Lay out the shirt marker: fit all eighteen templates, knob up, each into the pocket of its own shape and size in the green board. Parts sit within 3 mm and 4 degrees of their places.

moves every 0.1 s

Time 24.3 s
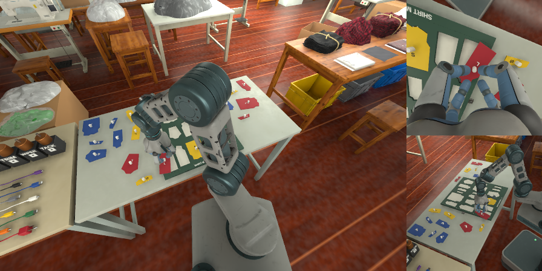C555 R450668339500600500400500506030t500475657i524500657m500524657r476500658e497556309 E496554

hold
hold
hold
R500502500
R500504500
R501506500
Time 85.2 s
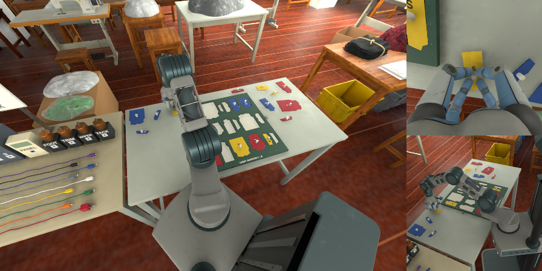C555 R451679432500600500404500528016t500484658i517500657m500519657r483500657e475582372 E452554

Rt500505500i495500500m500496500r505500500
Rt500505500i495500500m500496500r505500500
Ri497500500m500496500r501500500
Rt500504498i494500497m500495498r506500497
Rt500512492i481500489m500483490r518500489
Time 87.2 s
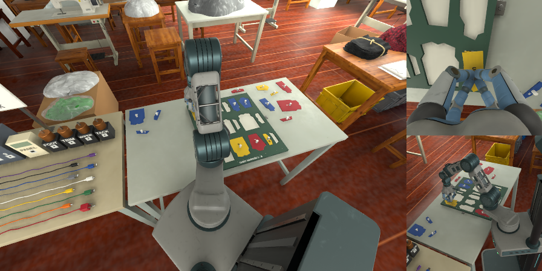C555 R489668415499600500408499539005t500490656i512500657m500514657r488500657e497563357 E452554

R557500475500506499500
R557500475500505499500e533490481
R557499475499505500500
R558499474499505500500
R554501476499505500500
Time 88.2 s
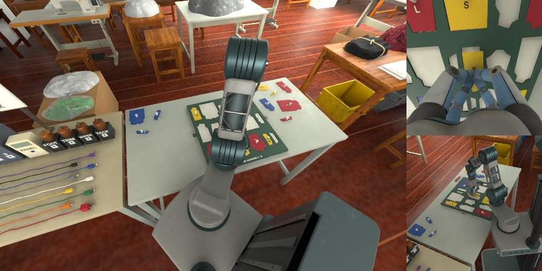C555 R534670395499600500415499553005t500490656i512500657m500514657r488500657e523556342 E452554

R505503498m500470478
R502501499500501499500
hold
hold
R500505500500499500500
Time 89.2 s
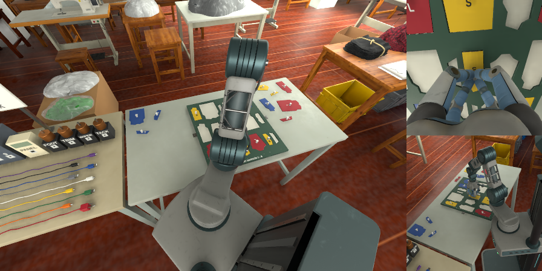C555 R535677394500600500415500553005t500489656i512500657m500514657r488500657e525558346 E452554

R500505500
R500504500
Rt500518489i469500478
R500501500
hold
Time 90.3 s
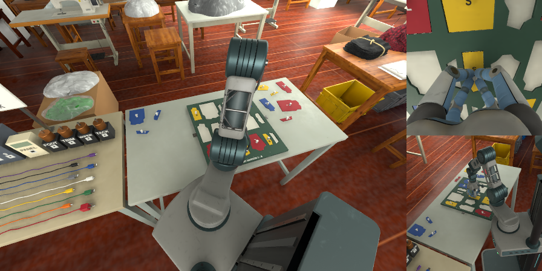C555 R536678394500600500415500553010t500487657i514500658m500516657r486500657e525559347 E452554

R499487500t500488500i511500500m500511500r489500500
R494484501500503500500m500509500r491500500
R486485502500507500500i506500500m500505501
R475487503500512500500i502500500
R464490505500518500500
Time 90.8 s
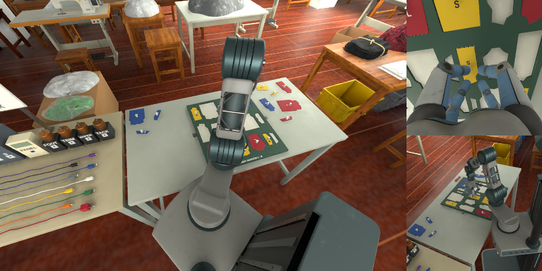C555 R530670395500600500421500561031t500475657i524500657m500525657r476500657e520556342 E452554

R453493507500524500500
R444496509500528500500
R440498509500530501500
R439499508500530501500
R440500508500530501500
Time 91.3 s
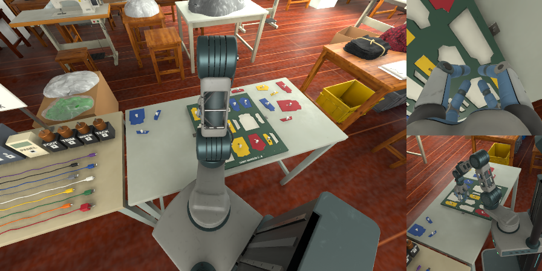C555 R502668399500600500459500591031t500475657i524500657m500525657r476500657e504556344 E452554

R439500509500530500500
R439500509500531500500
R439500509500531501500
R440500508500531501500
R440500508500530500500
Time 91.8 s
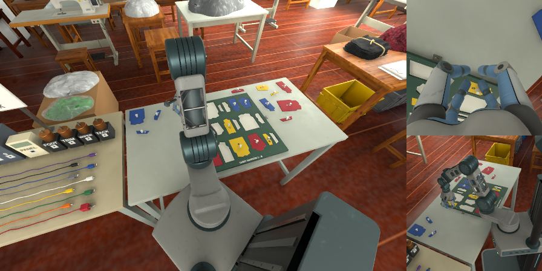C555 R470668404500600499513501599031t500475657i524500657m500525657r476500657e485559349 E452554

R440500509501530500500
R440500509501531501500
R440500509501531501500
R440500508500530500500
R440500508500530500500
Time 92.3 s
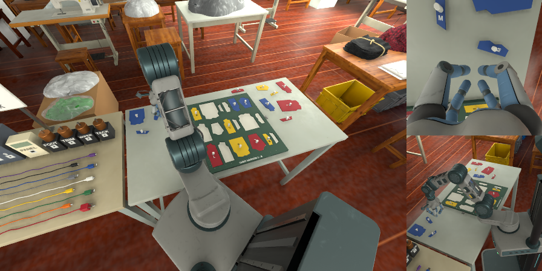C555 R439668409501600499563500577031t500475657i524500657m500525657r476500657e465566353 E452554

R440500509501530501500
R440500509501531501500
R441500508501530501500
R447502508501527501500
R455503507501523500500
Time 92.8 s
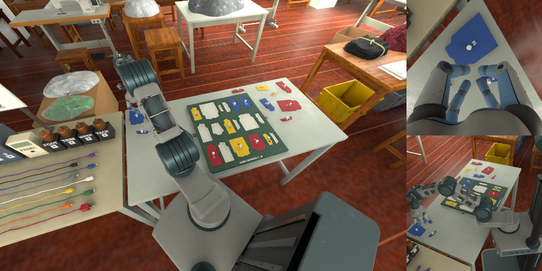C555 R408668413500600500594500534031t500475657i524500657m500525657r476500657e446580357 E452554

R466504505500517500500
R475504503500512501500
R485504503501508501500
R492504502501504501500
R496502501
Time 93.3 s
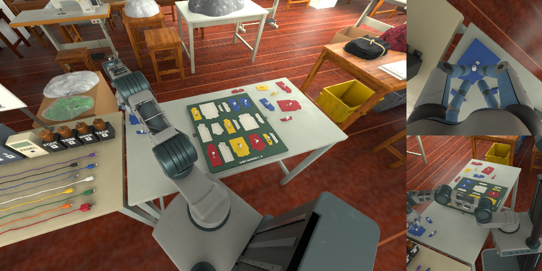C555 R396671415500600500599500514031t500475657i524500657m500525657r476500657e439590359 E452554

R498500501
hold
R500500500500501500500
hold
R501500500500500500500
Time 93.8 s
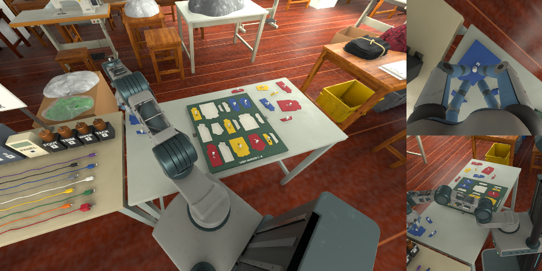C555 R396671415500600500599500513031t500475657i524500657m500525657r476500657e439590359 E452554

R500504500
R500511501
R500517501t500504500i495500500m500495500r504500500
R501517500
R501514500t500504500i495500500m500495500
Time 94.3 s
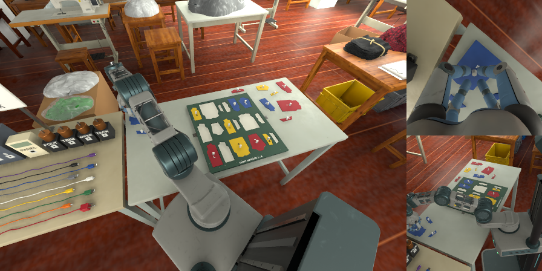C555 R396677415500600500599500513025t500478657i521500657m500522658r478500657e438593360 E452554

R500510499t500504500i495500500m500495500r504500500
R500507500t500504500i495500500m500495500r504500500
R500503500t500504500i495500500m500495500
Rt500505500i495500500m500495500r504500500
Rt500505500i495500500m500495500r504500500
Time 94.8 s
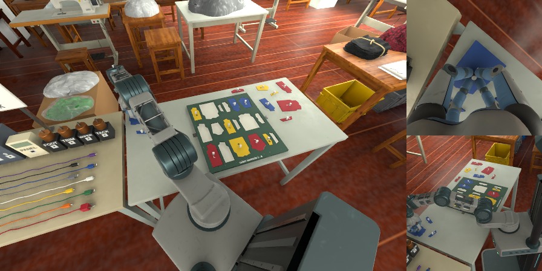C555 R396680415500600500599500513012t500484657i514500658m500515658r483500657e438594360 E452554

Rt500505500i495500500m500495500r504500500
Rt500499500i499500500m500500499r504500501
Rt500508496i488500493m500487493r510500495
Rt500516490i476500484m500476484r522500486
Rt500519489i472500481m500472482r526500482
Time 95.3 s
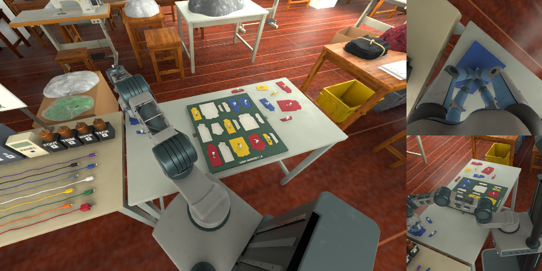C555 R396680415500600500599500513007t500487657i512500657m500512657r486500657e438594360 E452554

R500499500t500514492i477500486m500477486r521500487
R500493500i478500486
R501487500
R506482500500497500500
R514480499500492500500
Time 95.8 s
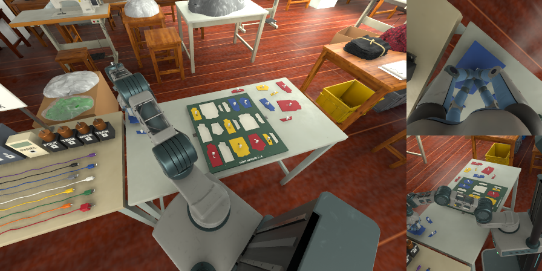C555 R397675415500600500599500515006t500487657i511500657m500512657r487500657e439591359 E452554

R526481499500486500500
R537485498500481500500t500515492i476500485m500476485r522500486
R549490497500474500500t500517490i473500482m500473482r525500483
R557494496500469499500t500519488i471500479m500471479r528500480e538468497
R562497496499467499500i469500478m500469479r529500479e540472498
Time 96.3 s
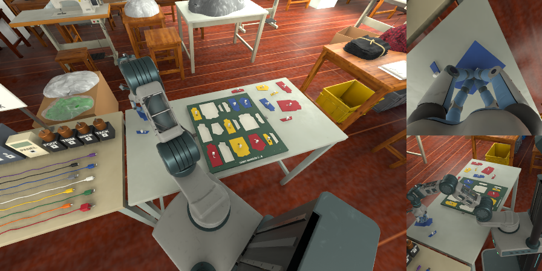C555 R418669414500600501586500552006t500488657i511500657m500512657r487500657e453575357 E452554

R563499496499467499500e539477498
R561499496499466500500t500519488e538480497
R561499496499466500500e538483496
R563499496499467499500e538486496
R562500496500466499500
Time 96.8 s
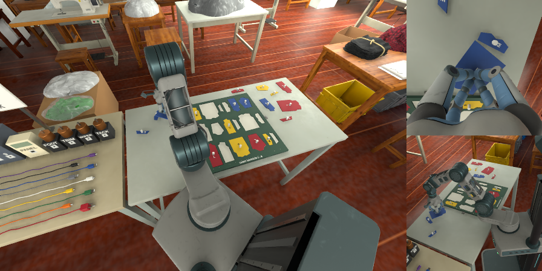C555 R450668411500600500541500591005t500488656i511500657m500512657r487500657e473564355 E452554

R562500496500466499500
R562500496499466499500
R562500496499467499500
R561500496500467500500
R562500496500466500500
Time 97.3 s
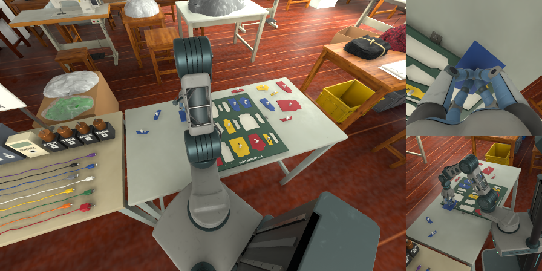C555 R483668409500600500481499598005t500488656i511500657m500512657r487500657e493560352 E452554

R562499496499466499500
R561499496499466499500
R561500496500466499500
R562500496500466500500
R562500496500467500500
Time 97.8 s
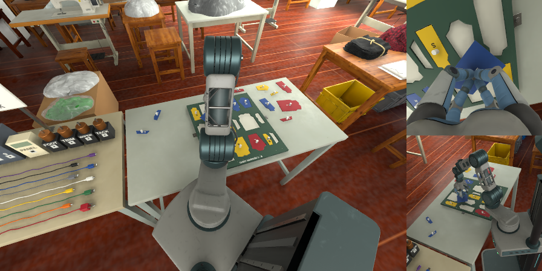C555 R515668407500600500428500569005t500488656i511500657m500512657r487500657e512559350 E452554

R562500496500467499500
R561499496500466499500
R561499496500466499500
R561500497500467500500
R554501496500470500500
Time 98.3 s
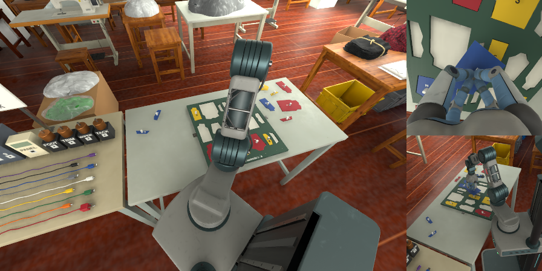C555 R547668405500600500401500516005t500488656i511500657m500512657r487500657e531561349 E452554

R546502497500475499500
R534503498501481499500
R525504499500486499500
R516504499500491500500
R509504499500495500500
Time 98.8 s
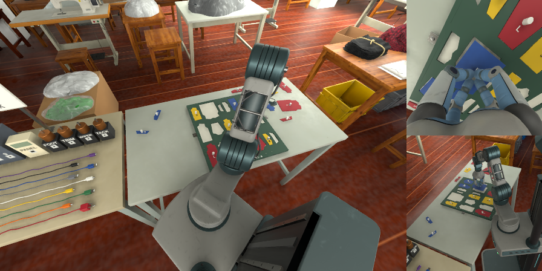C555 R564670404500600500401500483005t500488656i511500657m500512657r487500657e541564349 E452554

Rt500516491i472500481m501473482r526500482
Rt500513493i478500486m501478486r521500486
Rm501478486
Rt500513493m501478487
R500500500m501478487
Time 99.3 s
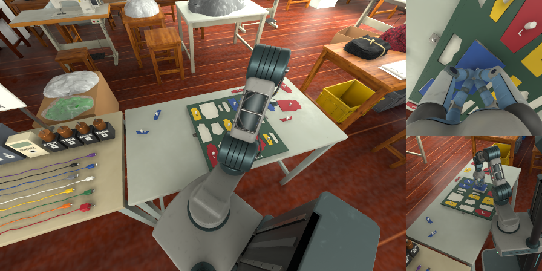C555 R565671403500600500402500482006t500487657i511500657m500512657r487500656e541564349 E452554

R500503500
R499508499500501500500
R499511499500502500500
R500511499
R500509500
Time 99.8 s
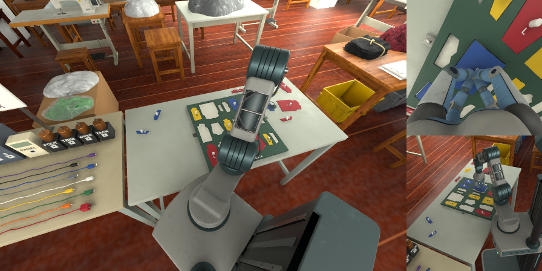C555 R565675403500600500401500483006t500487657i511500657m500512657r487500656e542565351 E452554

R500508500
R500506500
R500505500
R500503500
hold
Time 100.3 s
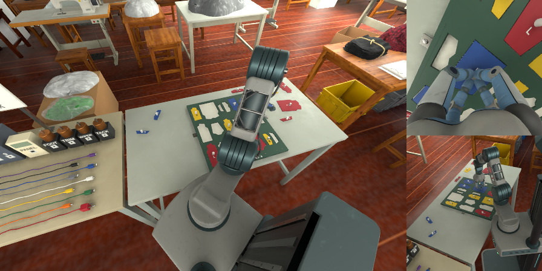C555 R565678403500600500401500484007t500487657i512500657m500512657r486500657e543567352 E452554

Ri476500485m501476485r523500485
Ri478500486m501478486r522500486
Rm501478486
Rt500510495i483500490m501483490r517500490
Rt500503498i494500497m500494497r506500497
R500500500t500499500i501500500m500501500r499500500
R500499500t500497500i503500500m500503500r497500500
R500498500t500495500i505500500m500505500r495500500
R500493500t500489500i513500500m500512500r489500500
R499487500t500492500i510500500m500510500r492500500
R493484501500501500500m500506500
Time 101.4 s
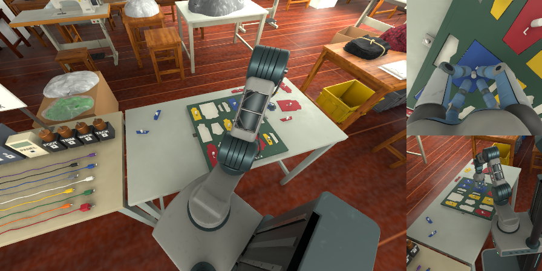C555 R565675403500600500401500484027t500476657i523500658m500523658r477500657e542565351 E452554

R485485501500503500500
R473487503500505500500
R461490504500507500500r500500501
R448493506500509500500
R438495507500510500500
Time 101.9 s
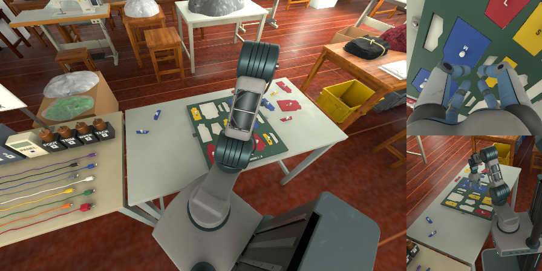C555 R549669405500600500400500494030t500476657i525500658m500524657r475500658e532561349 E452554

R434498507500511500500
R434500507499512500500
R435500507499512500500
R434500507500512501500
R434500507500511501500
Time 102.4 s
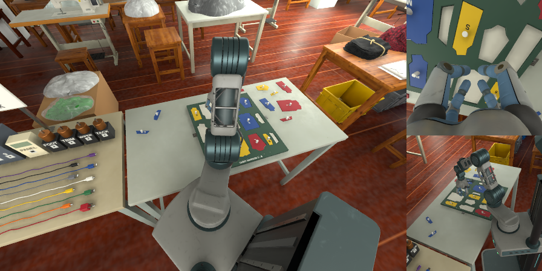C555 R514668409500600500401500515030t500476657i525500658m500524657r475500658e513560351 E452554

R434500507500511500500
R434500507500512500500
R434499507500512501500
R434500507500512501500e467507509
R434500507500511500500
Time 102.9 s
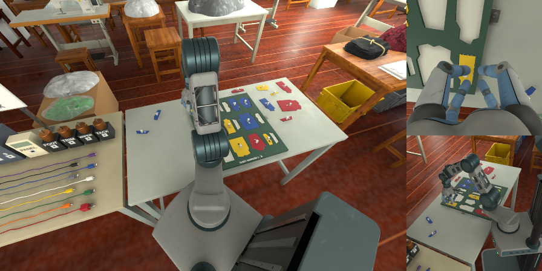C555 R480668413500600500407500536030t500476657i525500658m500524657r475500658e494562356 E452554

R434500507500511500500
R434500507501512501500
R435500507501512501500
R436500507500511500500
R442501507500510500500
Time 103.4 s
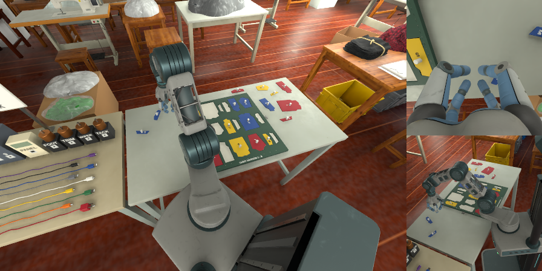C555 R445668417501600499416501555030t500476657i525500658m500524657r475500658e473569360 E452554

R451503506501509501500
R464504504501507501500
R474504502500504501500
R483504502500502501500
R491504502501502500500
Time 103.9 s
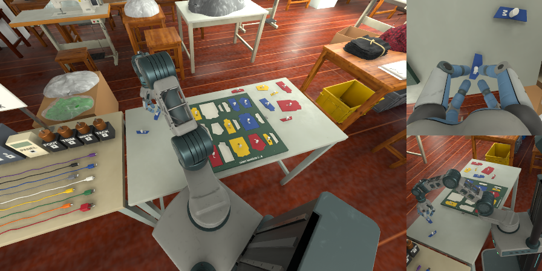C555 R427670419500600499423501564030t500476657i525500658m500524657r475500658e462576363 E452554

R496503501501501500500
hold
hold
hold
R501507500
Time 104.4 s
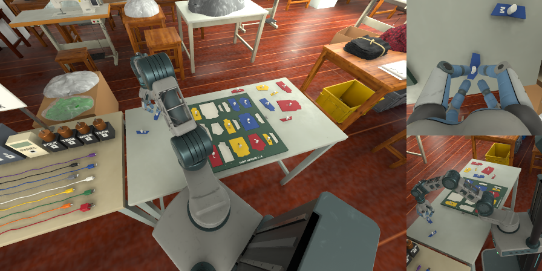C555 R426671419500600500423500564030t500476657i525500658m500524657r475500658e461577363 E452554

R501515500t500504501i495500500m500495500r506500500
R500518500
R500516500t500504500i495500500m500495500r506500499
R500512499t500506500i495500500m500495500r506500500
R500508500t500506500i495500500m500495500r506500500
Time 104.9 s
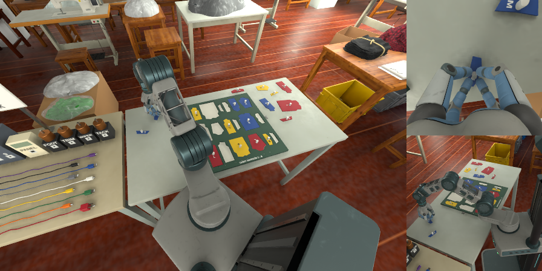C555 R427679419500600500423500564017t500482658i518500658m500518658r483500658e460580365 E452554

R500504500t500505500i495500500m500495500r505500500
Rt500506500i495500500m500495500r506500500
Rt500506500i495500500m500495500r506500500
Rt500504498i494500497m500494497r506500497
Rt500511493i482500489m500482489r518500489
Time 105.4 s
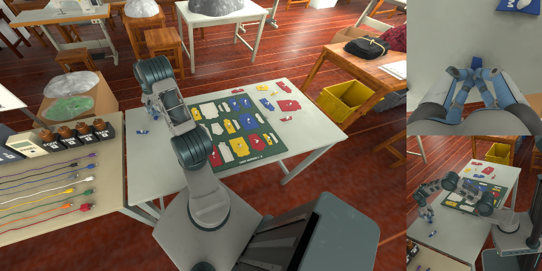C555 R426680419500600500423500564008t500487658i514500658m500514658r487500658e460580365 E452554

Rt500518487i471500480m500471480r528500479
Rt500520486i469500478m500469478r531500477
hold
Rt500519488
R500497500
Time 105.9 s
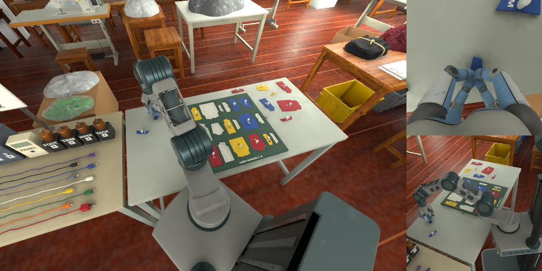C555 R427680419500600500423500564005t500488656i513500657m500513657r489500657e460580365 E452554

R500491500
R503484500
R509480500500499500500
R520481499
R531484498500498500500
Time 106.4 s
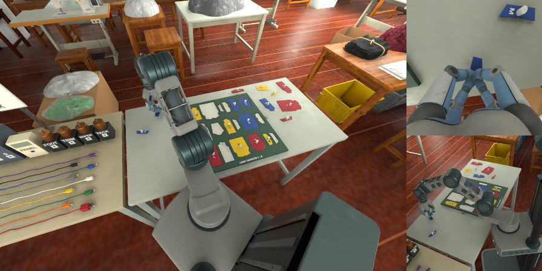C555 R432671419500600500423500563005t500488656i513500657m500513657r489500657e463575363 E452554

R544488498500496500500
R554492497499495500500
R561495497499495500500
R563498497500495500500
R562500496500495499500
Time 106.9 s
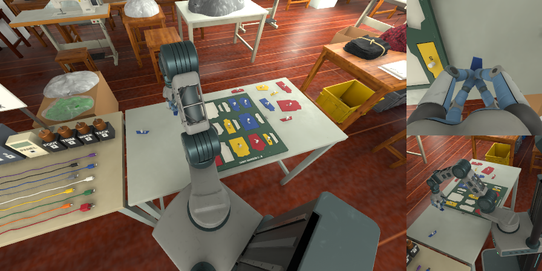C555 R461668417499600501417499556005t500488656i513500657m500513657r489500657e481566359 E452554

R562500496499495499500
R562500496499495499500
R563500496500496500500
R562499497500496500500
R562499496499495500500e537497496
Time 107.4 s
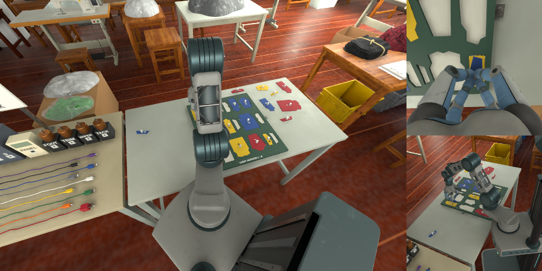C555 R494668415500600500413499549005t500488656i513500657m500513657r489500657e499562356 E452554

R562500497499495499500e537498496
R563501496500495499500t500518489e535499496
R562500496500495500500
R562499496500495500500
R562499497500496499500
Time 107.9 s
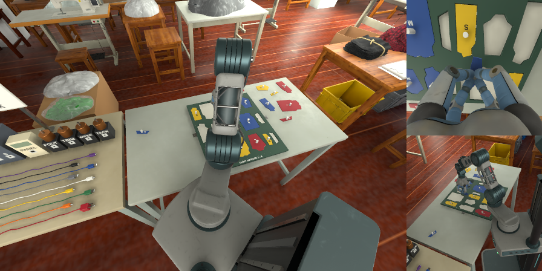C555 R526668413500600500409500540005t500488656i513500657m500513657r489500657e518562354 E452554

R562500497500496499500
R562501496500495500500
R562500496500495500500
R562500496500495499500
R561500497500495499500
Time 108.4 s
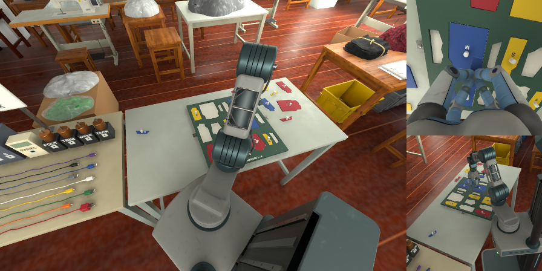C555 R559668411500600499405500532005t500488656i513500657m500513657r489500657e535565354 E452554

R558501497500496500500
R552501497500497500500
R540503498501497499500
R529504498501497499500
R520504499
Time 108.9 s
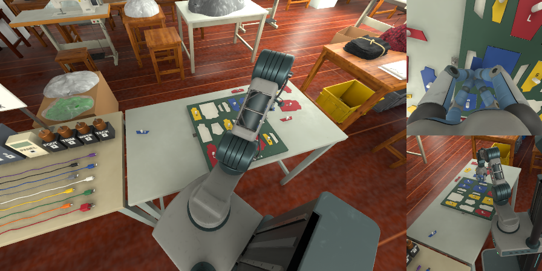C555 R581670409500600500403500526005t500488656i513500657m500513657r489500657e548570354 E452554

R513504499
R506503500
R502501500t500517490i469501478m500469478r530501478
R500500500
hold
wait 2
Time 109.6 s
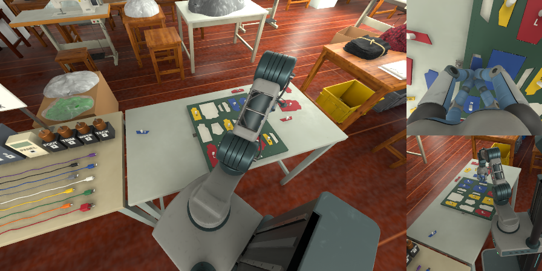C555 R584671409500600500403500526005t500488656i513500657m500512657r489500657e550572354 E452554

R500505500500498500500
R500511501500496500500
R500513501
R500511500
R500508500
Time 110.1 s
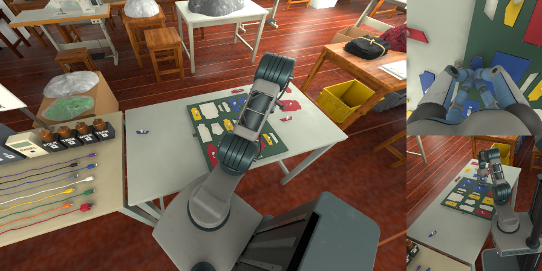C555 R584676409500600500403500523005t500488656i513500657m500512657r489500657e551573356 E452554

R500506499
R500506500
R500505500
hold
hold
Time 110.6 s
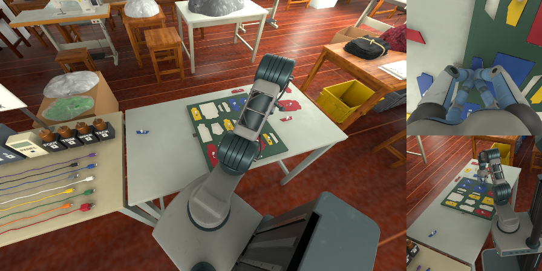C555 R584678409500600500403500523005t500488656i513500657m500512657r489500657e552574357 E452554

Rt500513493i476501484m501476484r524501484
R500500500t500505498i491500496m500491496r508500496
R500499500t500499500i501500500m500501500r499500500
R500498500t500497500i503500500m500503500r497500500
R500493500t500495499i505500499m500505499r496500499
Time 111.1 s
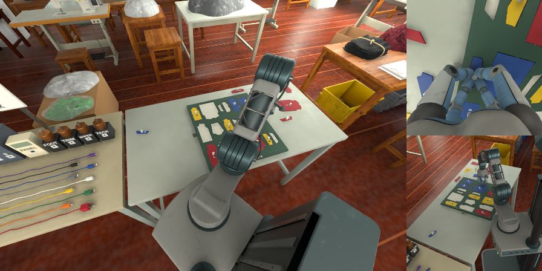C555 R584677409500600500403500523011t500485657i516500657m500515657r486500657e552574357 E452554

R499487500t500489499i510500499m500511499r488500499
R493484499500502500500t500491500i509500500r489500500
R485485497500504501500i506500501m500506501r493500501
R474487496500508501500t500499501
R463489495500512500500
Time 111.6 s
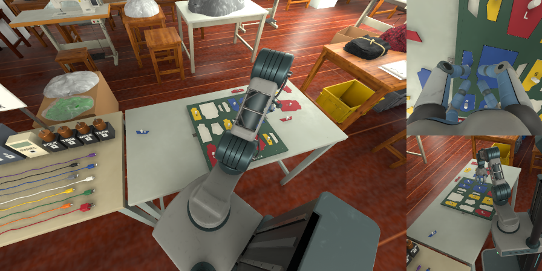C555 R576670408500600501405500531030t500476657i525500658m500525658r475500658e547569354 E452554

R450492493499516500500t500500501
R441495491499519500500
R437498491500520500500
R436500491500520501500
R437500491499520501500
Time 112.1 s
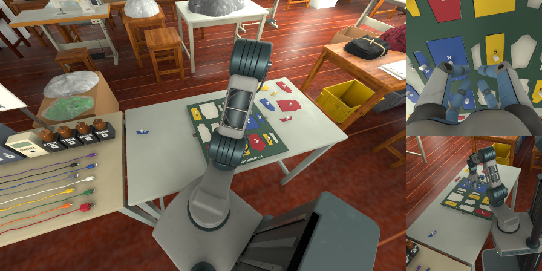C555 R545668404500600501421500561030t500476658i525500658m500525658r476500658e529560349 E452554

R437500491499521501500
R437500491499521500500
R437500490500520500500
R437500490500520501500
R437500490500520501500
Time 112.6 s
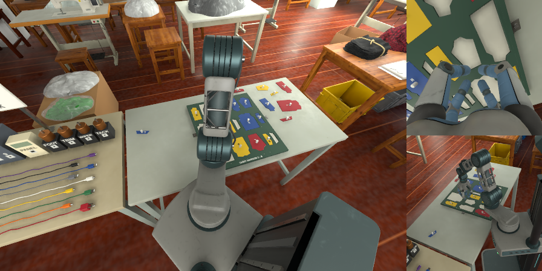C555 R512668399500600501449500586030t500476658i525500658m500525658r476500658e509556345 E452554

R437500491499520501500e469497494
R436499491499521501500e470498495
R437500491500521501500
R437500491500520500500
R437500491500520500500
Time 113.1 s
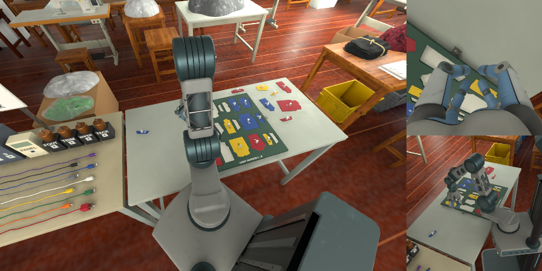C555 R479668394501600500484500599030t500476658i525500658m500525658r476500658e492555342 E452554

R437500491500521501500
R437500491500521501500
R437500490500520501500
R436500491500520500500
R437500490500521500500
